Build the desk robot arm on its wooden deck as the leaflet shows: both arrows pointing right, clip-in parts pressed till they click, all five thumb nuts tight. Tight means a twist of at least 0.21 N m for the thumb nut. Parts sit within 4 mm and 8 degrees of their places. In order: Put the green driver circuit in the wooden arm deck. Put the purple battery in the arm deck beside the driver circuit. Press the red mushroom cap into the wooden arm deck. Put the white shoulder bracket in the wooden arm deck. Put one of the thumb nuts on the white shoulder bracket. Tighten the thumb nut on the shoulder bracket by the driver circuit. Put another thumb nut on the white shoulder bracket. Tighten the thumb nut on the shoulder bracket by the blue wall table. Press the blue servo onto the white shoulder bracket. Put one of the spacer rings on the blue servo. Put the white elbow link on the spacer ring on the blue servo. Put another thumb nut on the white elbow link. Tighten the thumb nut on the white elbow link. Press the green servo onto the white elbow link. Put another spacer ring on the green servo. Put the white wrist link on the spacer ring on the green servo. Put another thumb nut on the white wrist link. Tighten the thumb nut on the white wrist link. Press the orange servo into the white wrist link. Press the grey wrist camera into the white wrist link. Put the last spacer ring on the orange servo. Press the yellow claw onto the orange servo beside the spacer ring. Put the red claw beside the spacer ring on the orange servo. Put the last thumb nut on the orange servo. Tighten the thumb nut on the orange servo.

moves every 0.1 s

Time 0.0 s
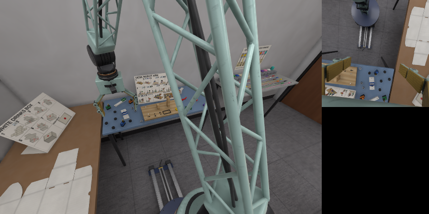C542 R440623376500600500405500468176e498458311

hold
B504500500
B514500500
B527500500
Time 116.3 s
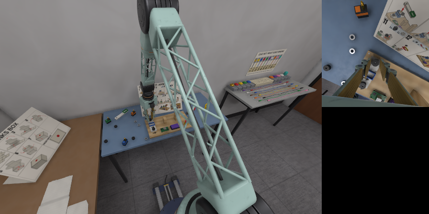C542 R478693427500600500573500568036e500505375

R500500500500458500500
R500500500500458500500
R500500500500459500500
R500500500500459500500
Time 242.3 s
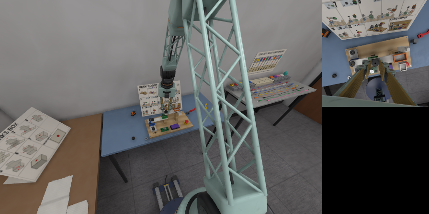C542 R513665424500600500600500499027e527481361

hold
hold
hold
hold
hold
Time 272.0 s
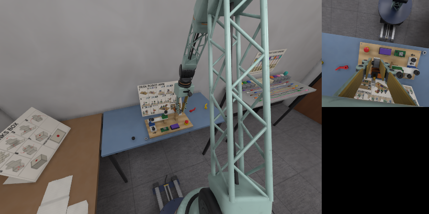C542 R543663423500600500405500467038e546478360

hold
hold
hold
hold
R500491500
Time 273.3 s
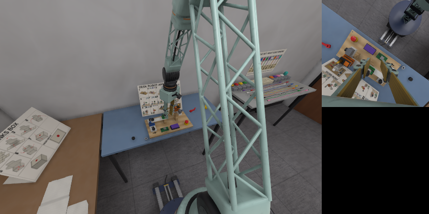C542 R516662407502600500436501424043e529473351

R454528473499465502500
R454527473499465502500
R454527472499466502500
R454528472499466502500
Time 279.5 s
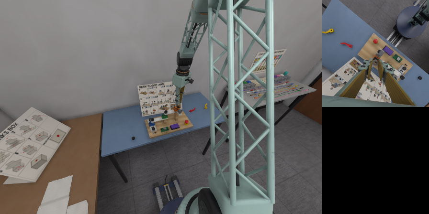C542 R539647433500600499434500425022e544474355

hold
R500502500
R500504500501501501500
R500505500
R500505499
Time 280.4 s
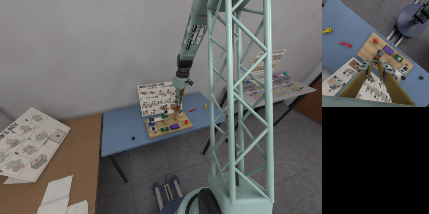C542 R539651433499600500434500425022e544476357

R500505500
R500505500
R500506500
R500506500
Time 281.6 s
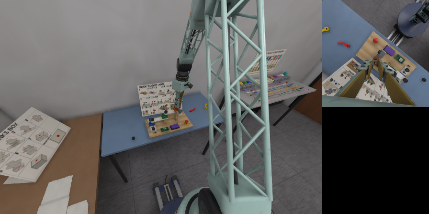C542 R539656433500600501434500425022e544478361

hold
R500502500500500500510
R500501500500500500509
hold
R500500500
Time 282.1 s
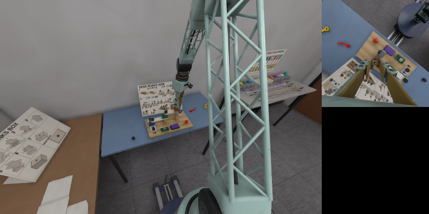C542 R539656433500600500434500425031e544478360

hold
hold
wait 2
R501490501
R504481502500500500540
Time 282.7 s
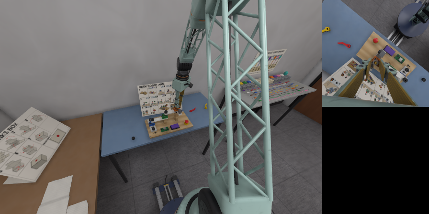C542 R540654433500600500434500425031e544478359

R517476510500499500540
R533481520500497500540
R547493527499496500540
R553504530499496500540
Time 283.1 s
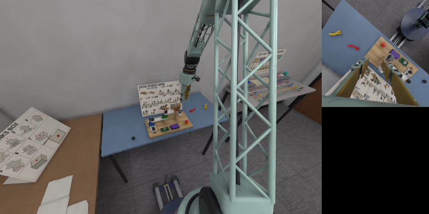C542 R555647442499600500437499422061e551477359

R556513533500495500540
R556517532501494499540
R555518533501494499528
R555518533501494498500
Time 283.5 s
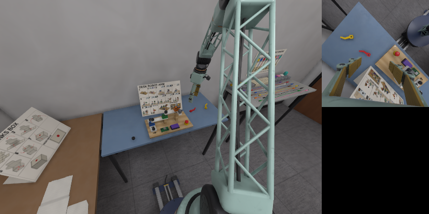C542 R578654456498600498444498417111e565488370

R556518532502494498500
R555519532502493498500
R555522532502493498500
R554526531502494498500
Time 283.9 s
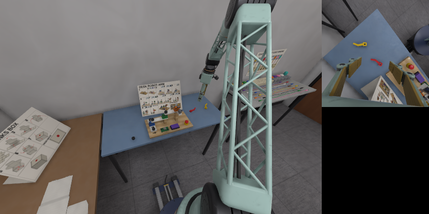C542 R601662469498600498452497412111e578502380

R551531529503495499500
R548536528503495499500
R543544525502495498500
R535549521502495498500
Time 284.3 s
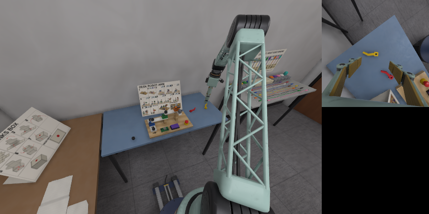C542 R620678481498600497459497409111e591522390

R524551514503496498500
R513548509
R505533504503499498500
R502518501
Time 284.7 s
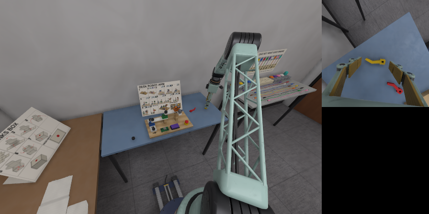C542 R625694484498600498462498407111e597537396

R500506499
hold
hold
hold
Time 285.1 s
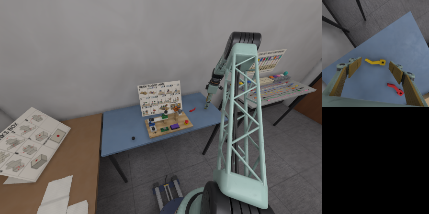C542 R625695484499600500462500407111e596537396

R500506501500500499500
R499511501501499499500
R499513501
R500510501
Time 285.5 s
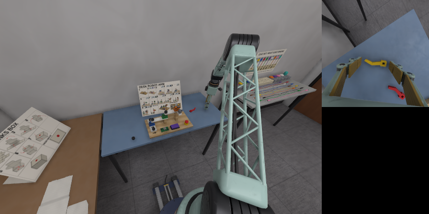C542 R625699484500600501463501407111e596539397

R500506501
hold
hold
R500500500500500499460
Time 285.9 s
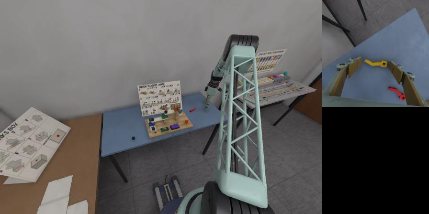C542 R625700484500600501463501407111e596540398

R500500500500500500460
R499500500500500500460
R500500500500500500460
R500500500500500500490
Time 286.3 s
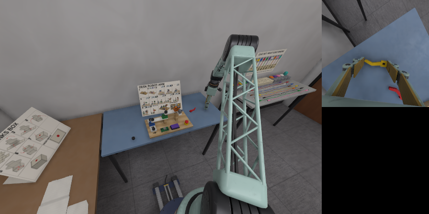C542 R625700484501600501463501407089e596540398

R500500500500500500490
R500501500500500500490
hold
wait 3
R499491499
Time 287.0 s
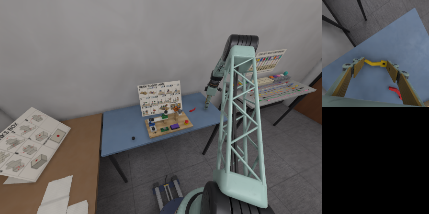C542 R625700484501600501463501407089e596540398

R495481497500501500500
R482470491500504500500
R469467485499508500500
R457466479499511500500
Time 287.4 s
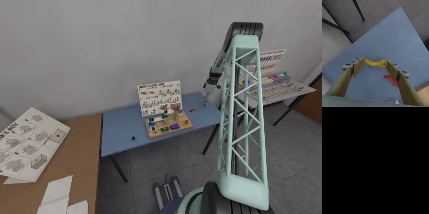C542 R615688479501600502455503411089e591528393

R452466476498513500500
R450468475498515501500
R450469475497517501500
R450470475497518502500
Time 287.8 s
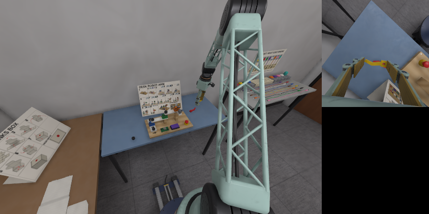C542 R594674469502600503436504424089e577509385

R450470476498518502500
R450470475498518502500
R450470475498518501500
R450470476498517501500
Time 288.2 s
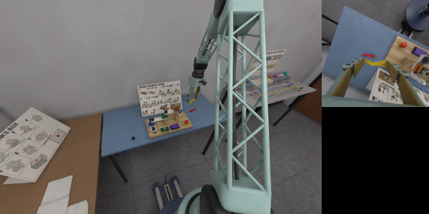C542 R573662458503600503418504444089e564494375

R450469476498516502500
R450470476498515502500
R450473476498514502500
R454482478498511501500
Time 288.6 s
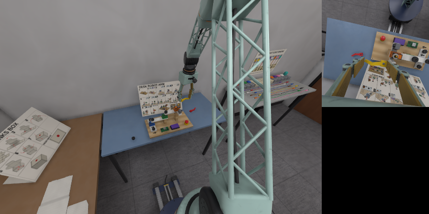C542 R552649448503600503407503463089e551481364

R462493481497507501500
R477503489498504502500
R492508496
R500507501
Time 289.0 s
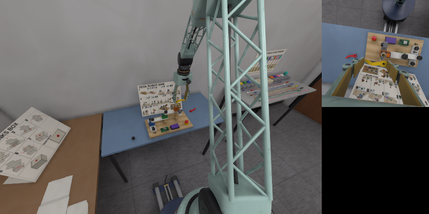C542 R544650443502600501406502467089e545479361

R501503501499500501500
hold
R500500500
hold
hold
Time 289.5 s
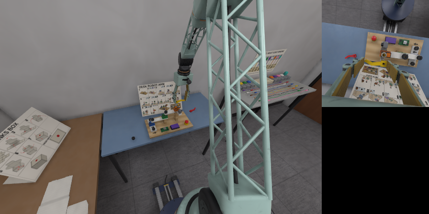C542 R544651444501600501405502467089e546480362

hold
R500501501
R501503501
R501504501
R500504500
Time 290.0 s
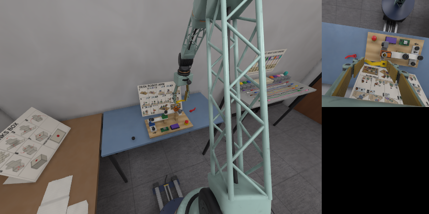C542 R544652444501600500406501467089e546481363

R500504500
R500505500
R500505500
R500504500
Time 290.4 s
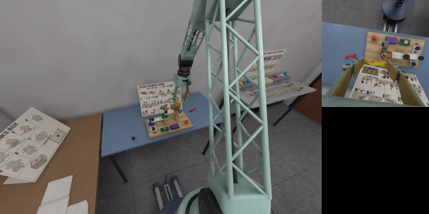C542 R544654444501600500405501467089e546482364

R500505500
R500506500
R500508500
R500509500
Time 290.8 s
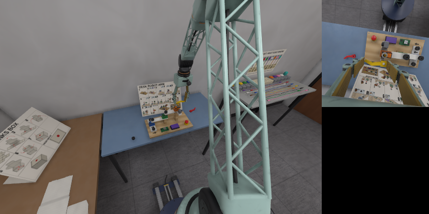C542 R544654444501600500406501467089e546482365

hold
R500508500500500499500
hold
hold
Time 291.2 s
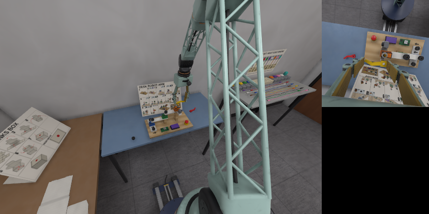C542 R544654444501600500406501467089e546482365

R500503500
R500498500
hold
R500498500
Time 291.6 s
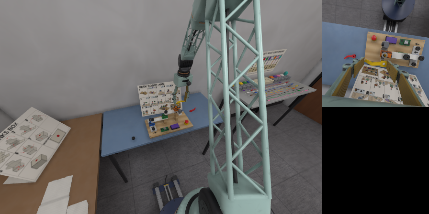C542 R544654444501600500406501467089e546482364

hold
hold
R500499500500500500510
R500500500500500500509
hold
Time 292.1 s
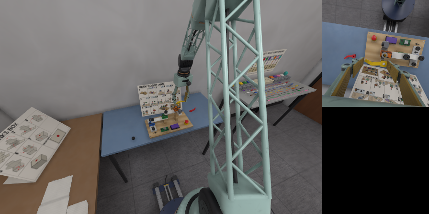C542 R544654444501600500406501467099e546482364

R500501500
hold
hold
hold
hold
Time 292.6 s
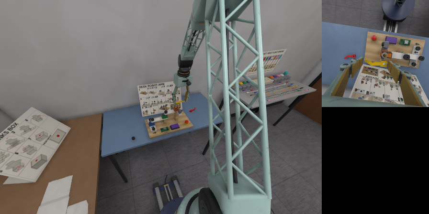C542 R544654444501600500406501467098e546482364

R501492501
R506483504500502500460
R520481512500508500460
R536487521500516501460
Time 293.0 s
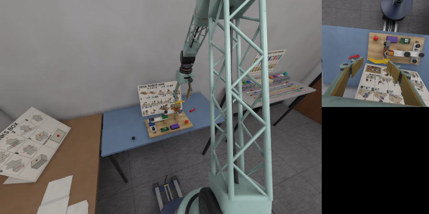C542 R550648448502600501403502475098e548480363

R547495528500524501500
R552500530500529500500
R551509529501532499500
R547518528501534499460
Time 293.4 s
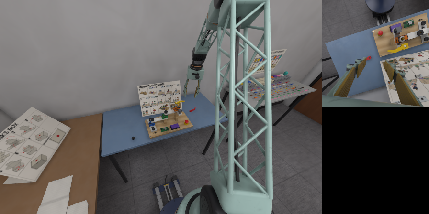C542 R571649459499600499402500518067e560487370

R540530523502534499460
R533540519502534498473
R524548514502534498500
R517552511502533498500
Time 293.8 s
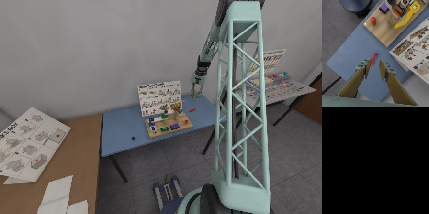C542 R583666467499600498423500564033e569501380

R512556507502530498500
R508556504502527499500
R505553502502521499500
R502545501502515499500
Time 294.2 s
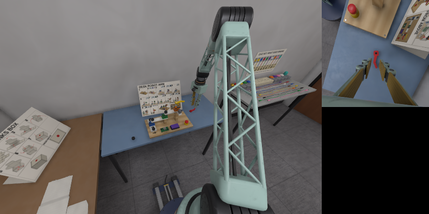C542 R586689469499600498450501587033e573516391

R500529500502508499500
R500515499
R500505499
hold
